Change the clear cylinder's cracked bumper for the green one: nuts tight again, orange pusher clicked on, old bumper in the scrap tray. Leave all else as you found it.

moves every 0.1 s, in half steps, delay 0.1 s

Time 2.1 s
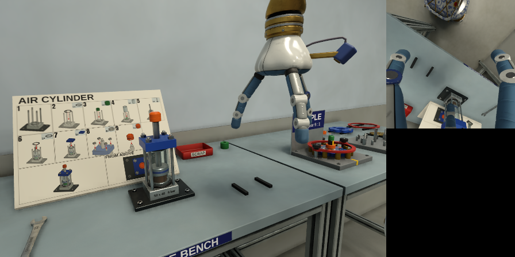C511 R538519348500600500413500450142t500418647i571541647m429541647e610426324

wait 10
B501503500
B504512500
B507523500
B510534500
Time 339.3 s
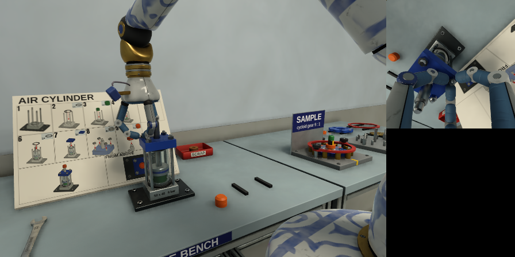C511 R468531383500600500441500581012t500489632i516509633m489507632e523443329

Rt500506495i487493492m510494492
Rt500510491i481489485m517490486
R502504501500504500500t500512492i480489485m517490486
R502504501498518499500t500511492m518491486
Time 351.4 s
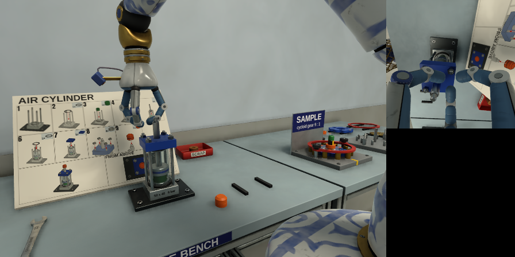C511 R468523383500600500498500600021t500481633i517509633m484509633e523441326

R507472497500460500500
R510476497498462499500
R512480496498462499500
R516484494500462500500
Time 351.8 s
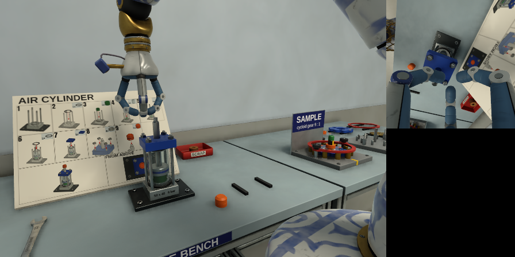C511 R469517383500600500469500595022t500481633i517509632m484509633e526440326

R522488493500462500500
R526492491500462500500
R529494491500462500500
R531498487500462500500
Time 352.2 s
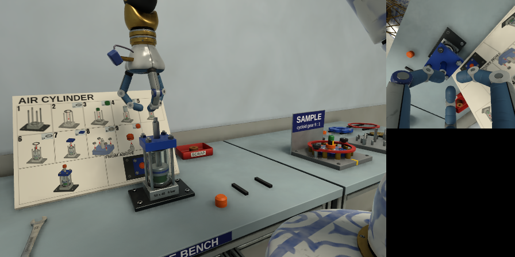C511 R473514381499600500444500583022t500481633i517509632m484509633e530437325

R531500487501462498500
R530500489501462498500
R530504489498462499500
R526508491498462499500
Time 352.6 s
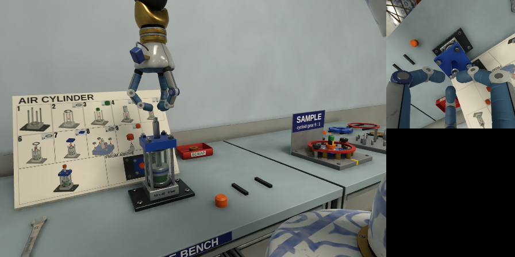C511 R480514379500600501423499564022t500481633i517509632m484509633e536433322

R520512492500462500500
R516516494500462500500
R513518495500462500500
R510524497500462500500
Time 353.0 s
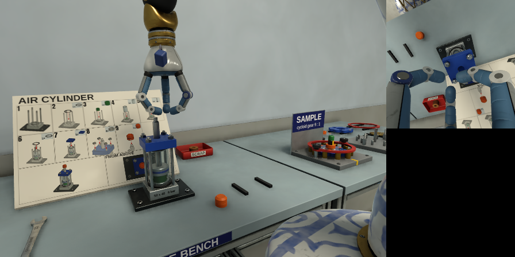C511 R484516377500600500408500540022t500481633i517509632m484509633e540432322

R504528498500462500500
R503532500500462500500e490504503
R502532501500462500500
R501528498500466500500
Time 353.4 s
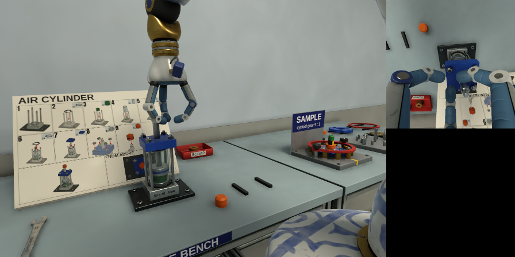C511 R485522377500600500401500513022t500481633i517509632m484509633e540432322

R500524500500472500500
R500522500500480500500
R500520500500490500500
R500522500500496500500
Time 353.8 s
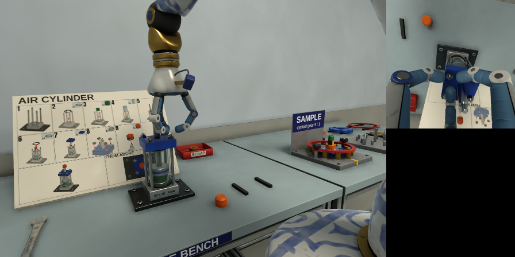C511 R485528377500600500400500492022t500481633i517509632m484509633e538433324

R500522500
R500516500
hold
hold
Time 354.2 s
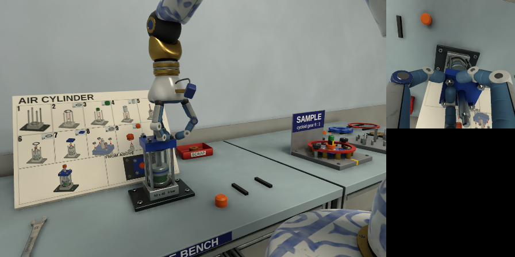C511 R485532377500600500401500490021t500481633i516509632m484509632e537434325

Rt500505500i497498501m503498501
hold
R501504498t500500499i497498501m503498501
Rt500499499i496498501m503498501
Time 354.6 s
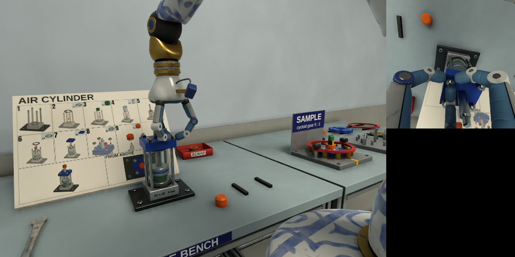C511 R486531377500600500401500490016t500483634i514508632m486508632e537434325

Ri496498501m503498501
Rm499501501
Ri496498501
Rt500504498i497499498m504499498
Rt500510495i491495493m512494493
Rt500515490i485491486m518490486
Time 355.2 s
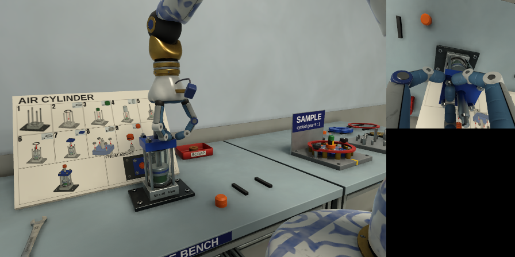C511 R485531376500600500401500490013t500481633i509505632m487507632e537433324

R500504500500512500500t500515490i484491486m518490486
R500504500500534500500
R500504500500558500500
R500504497500580500500t500515489m516490486
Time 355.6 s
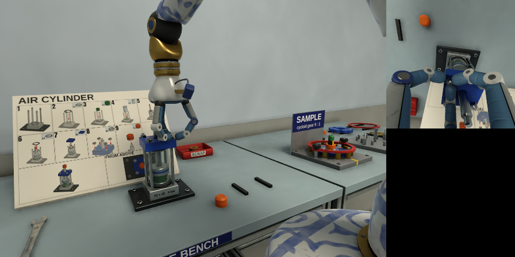C511 R486532377500600500400500500011t500482633i510506631m490506631e537434324

R499504494500586500500m514490487
R497504493498580499500
R497506491498564499500i477490484m510491490
R494506488500546500500i476490483m511492489
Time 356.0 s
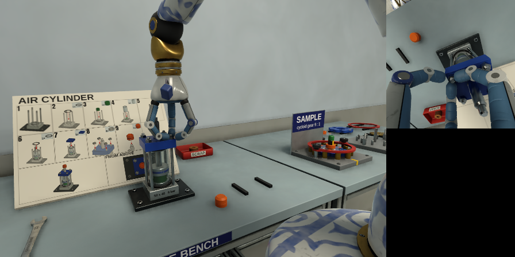C511 R486531378500600500415500552012t500482634i517506633m495504629e536434323

R493506485500528500500
R490506486498514499500
R489506485
hold
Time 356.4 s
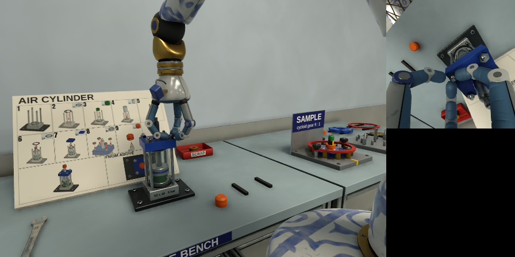C511 R487531379499600500427499569012t500482634i519506632m497503628e536434323

hold
R489504485t500514489i476490485m507495492
Rt500508494i484494492m499499498
R487502484t500501498i494500498m490504503
R487500484t500498499i498502500m487506505
Ri498503500m488507505
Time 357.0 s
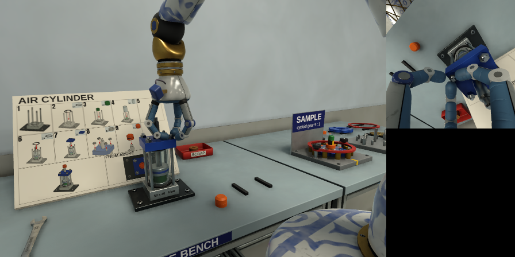C511 R487531379500600500428500569015t500482634i519506632m492504629e535434322

Ri499504501m494504503
Rm497502501
hold
hold
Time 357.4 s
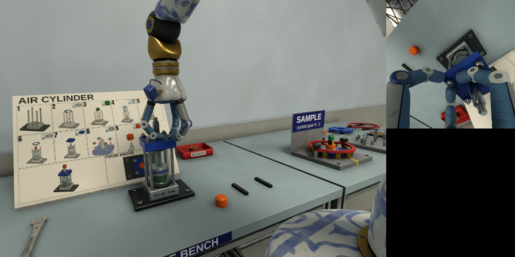C511 R485531376500600500428500570021t500481633i516509632m484509632e535434322

Ri501500500
R503502502
R503502502
hold
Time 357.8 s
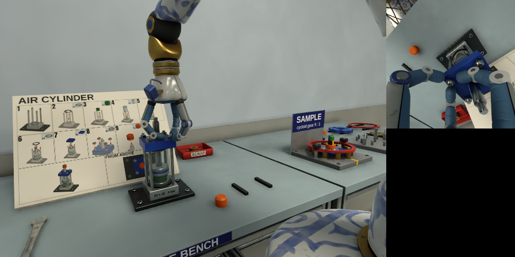C511 R485531377500600500428500570022t500480633i516510632m483510632e535434322

Rm499500501
Ri500500501
hold
R502502501500478500500
R502502501500438500500
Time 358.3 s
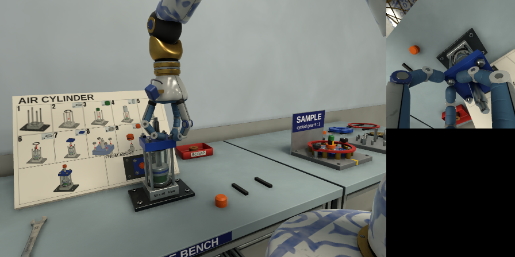C511 R486531377500600500428500569022t500480633i516510632m483510632e535434322

R500502500500410500500
R500502500500400500500i501500501m499501502
R499504502500410500500
R500506503500436500500
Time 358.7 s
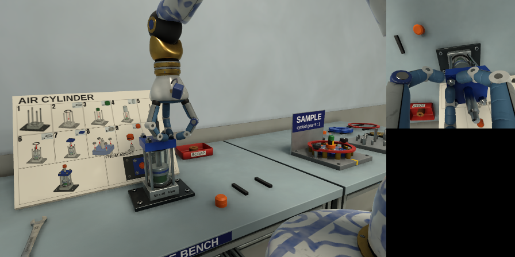C511 R486531377500600500401500514022t500480633i516510632m483509632e537433324

R500508503500462500500m500502502
hold
Rm499503502
Ri502500502m499504502
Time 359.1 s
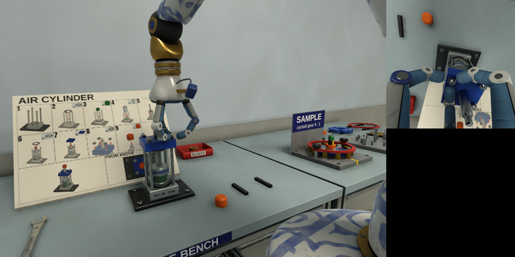C511 R486531377500600500400500490021t500480633i516510632m484508632e538434325

hold
R500508500t500505500i497497501m504499501
hold
Rt500505500i499499501m504498501
Rt500505500i501501501m504498501
Rt500499500m503498501
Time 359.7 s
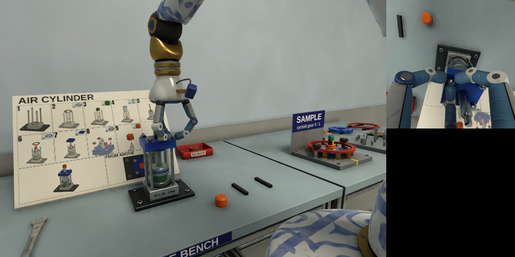C511 R486532377500600500400499490013t500485633i514508632m488507632e538434325

Rt500501498i500500501m499500500
Rt500506495i492495496m505496496
Rt500511492i486492490m512493490
Rt500515490i483490487m517490486
hold
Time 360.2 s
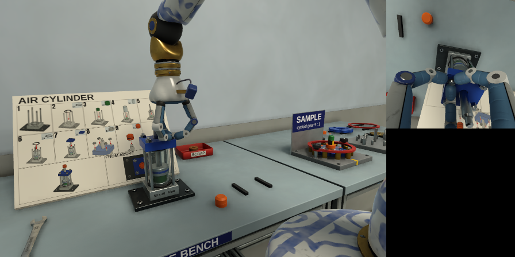C511 R486532378500600500400500490011t500486632i513508631m490506631e538434325

R501506498500510500500
R500506500500528500500t500514490
R500506500500550500500
R500506497500568500500
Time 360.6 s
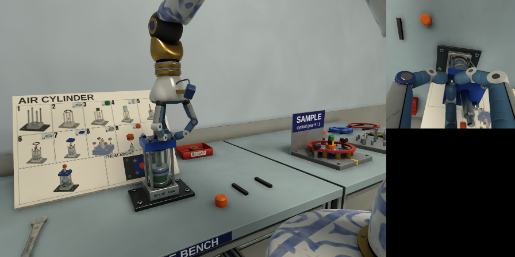C511 R486532378500600500400500498011t500486632i514508631m491507631e537434325

R500506497500574500500i480491486m513489487
R499508494498568499500e486504488
R497508493498554499500i476493485m510490489
R494508491500538500500i474494485m508491491
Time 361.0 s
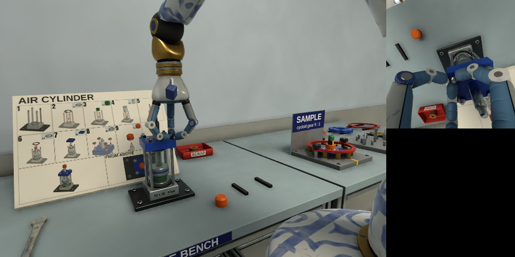C511 R487532379500600500410500544012t500486633i520505632m495506629e536434324

R492508490501524498500i474493485m510492489
hold
hold
hold
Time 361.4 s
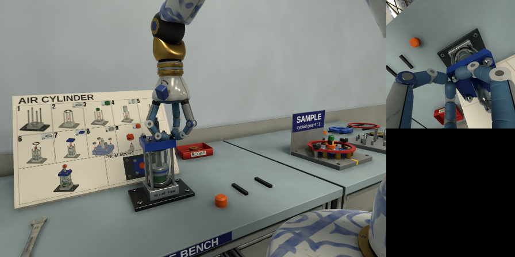C511 R487532379500600500420500560011t500487633i522504632m496502628e535434323

R490506490t500512491i477491487m508496493
Rt500505495i484495493m500500498
R490504490t500497499i493500499m491506503
Rt500494500i497502501m488508505
R491502489t500495500i496503501
R493502493t500497500i497504502
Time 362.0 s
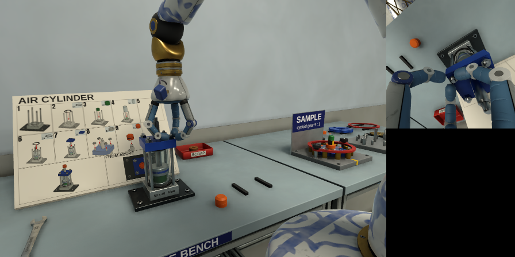C511 R486532378500600500420500560018t500482633i518504631m488507631e535434323

Rt500499500i498505502
Ri498506502m498502502
R500500500t500499500i500508502m495503502
R500488500t500493499i507510501m489506501
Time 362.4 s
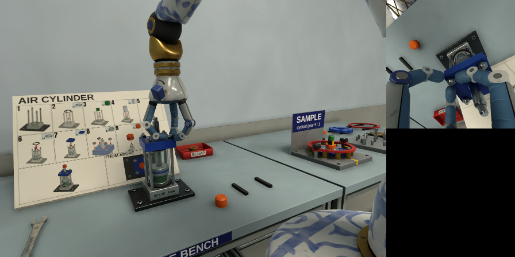C511 R486531377500600500420500560021t500480633i515509632m485509632e535434322

R502476501t500491500i512510501m486507501
R510474497500504500500i510504500m492504500
R524480490500508500500i505499500m498501500
R548488480500512500500
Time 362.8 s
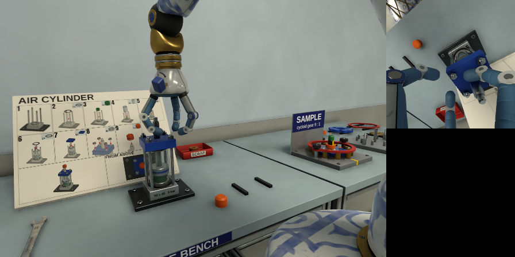C511 R487527377500600500421500562044t500472633i525518633m473515633e537433321

R569496471500518500500i500497500
R586504465500524500500
R592516462498526499500m501500500
R582542467498530499500
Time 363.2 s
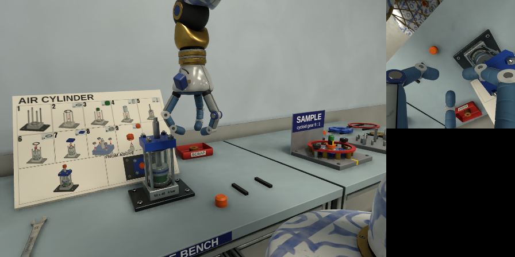C511 R502527371500600501431499572043t500471633i526515633m474515633e548428315

R564570474498532499500
R538592485498530499500
R516602494498526499500
R503596500500522500500
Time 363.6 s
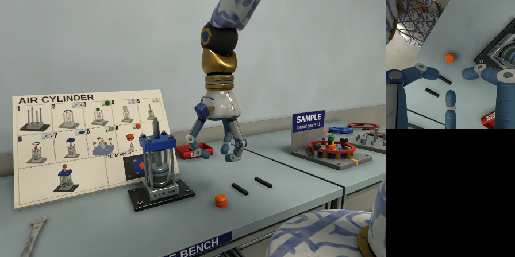C511 R514543366500600500448500585042t500471633i526514633m475515633e551427314

R500582500500518500500
R500558500502512501500
R500538500
R500518500
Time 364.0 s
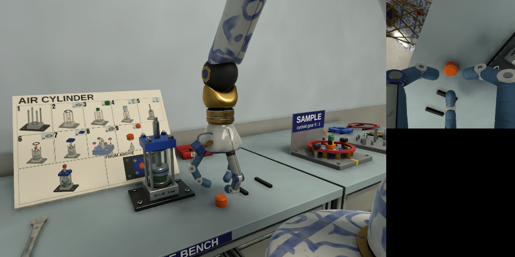C511 R514558366500600500458500591042t500471633i526514633m475515633e541432322

R500504500500500500500
hold
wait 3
R498500499
R497498498
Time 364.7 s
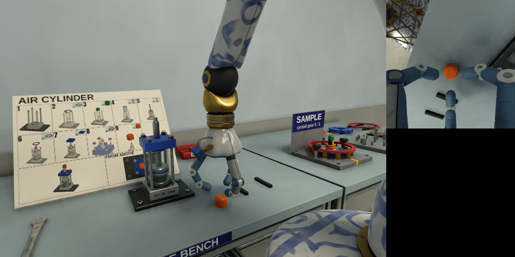C511 R514560366500600500458500591042t500471633i526514633m475515633e539432323

hold
hold
hold
R502510501
R503520500
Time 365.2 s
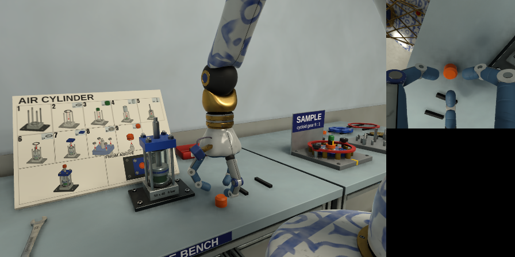C511 R514559366500600500458500591042t500471633i526514633m475515633e539432323

R500530500
R500534500
R500532500
R500522500
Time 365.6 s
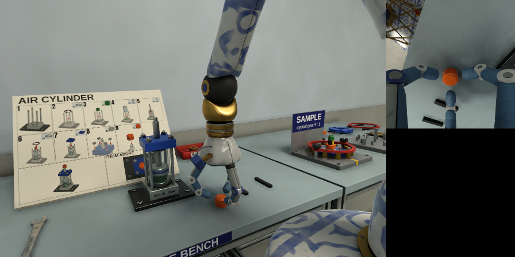C511 R514565366500600500458500591042t500471633i526514633m475515633e536435326

R501510498
hold
hold
R500500500
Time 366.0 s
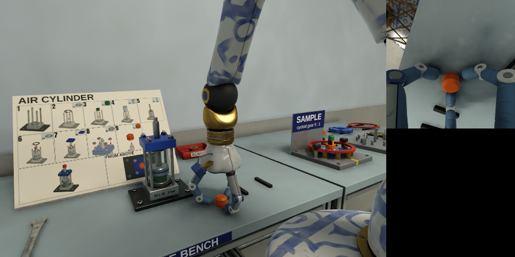C511 R514568365500600500458500591042t500471633i526514633m475515633e535436328

Rt500504500i497499500m503498500
Rt500506500i495498500m505497500
Ri495498500
Rt500504500i495497500m505497500
Rt500503500i495497500m505497500
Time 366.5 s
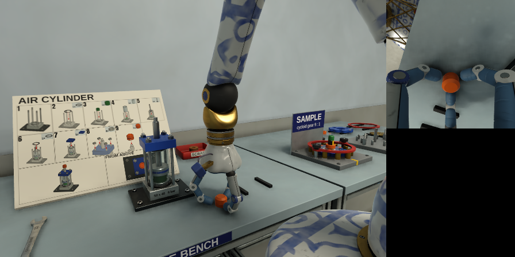C511 R514568365500600500458500591033t500476633i522513633m479513633e535436328

Rt500503500i495497500m505497500
Rt500503500i495497500m505497500
Rt500501499i499500499m500500499
Rt500504496i491495494m508495494
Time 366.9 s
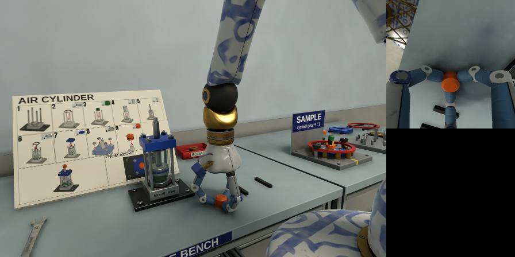C511 R514568365500600500458500591025t500479633i518510634m483510634e535436328

Rt500510492i484491487m516491487
R500498500t500514491i479488483m521488483
R500486500
R500468500i480489485m520489485
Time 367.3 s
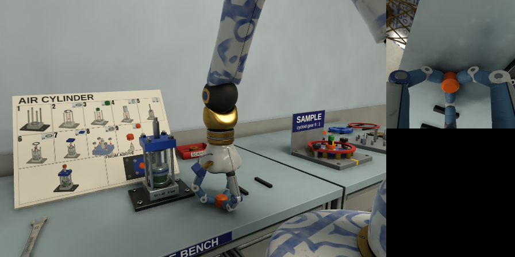C511 R514568365500600500458500591022t500480631i516509632m484509632e535436328

R500442500
R500420500
R500404500
R500394500
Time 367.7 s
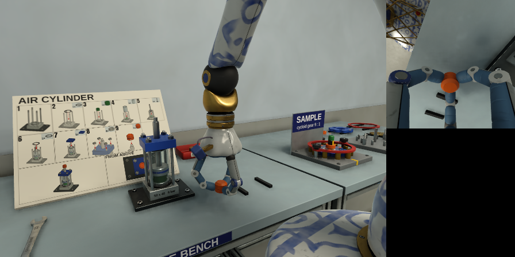C511 R514557365500600500458500591022t500480632i516509632m484509632e541431321

R500390500
R499390502
R493390503
R483394507
